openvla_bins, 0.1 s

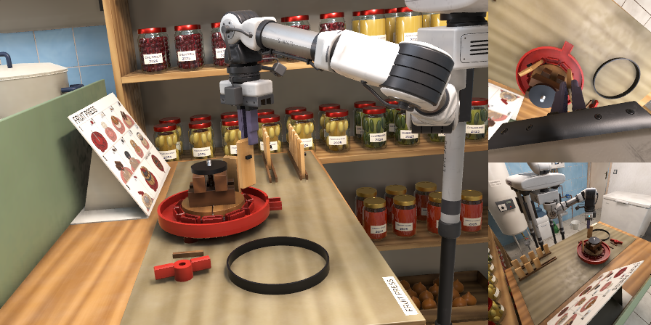R 11 -51 1006, 8 96 28, 69 15 -71, 9. Base. Camera 432, -8 -96 -27

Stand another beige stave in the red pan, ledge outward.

122 137 125 128 132 130 0 128 128 128
